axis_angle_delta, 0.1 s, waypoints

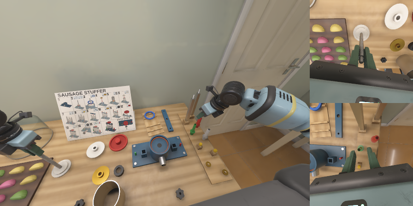R 507 -348 945, 35 9 -93, 26 -97 0, 30. L 464 409 940, 0 0 -100, -25 -97 0, 13. Base. Head -12 40. Camera 179 -18 1360, 75 -16 -64, -21 -98 0

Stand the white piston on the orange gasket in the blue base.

right position: 0.0 0.1 0.0; rotation: 0.10 0.92 -0.37 0.2
left position: -0.1 -1.4 4.5; rotation: 0.99 -0.15 0.03 0.4; gripper: 0.0
base: 0.0 0.0 0.0
head: -0.8 -0.6
